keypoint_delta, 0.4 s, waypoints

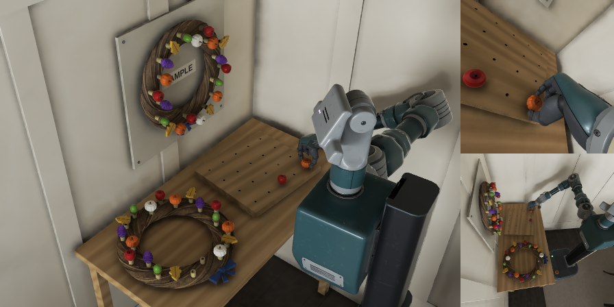R 277 1267 1543, -3 100 2, -58 -3 82, 21, tips 15 21 124, 15 70 126, 7 43 69, -10 40 61, -21 39 56. Base. Camera 1317, 0 62 78, 100 0 0

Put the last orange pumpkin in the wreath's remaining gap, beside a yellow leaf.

R499500499492500511509501487t501507499i501493499m500500496r500501497l500501497 B500500500
